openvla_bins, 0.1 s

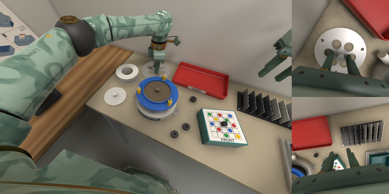R 397 -70 339, -1 56 83, 92 32 -20, 37. L 56 -155 575, 0 55 83, 2 83 -55, 37. Base. Head 17 56. Camera 408, 0 -56 -83

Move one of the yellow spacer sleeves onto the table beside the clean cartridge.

128 128 128 128 128 128 86 128 123 117 128 128 128 85 128 128 128 128 128
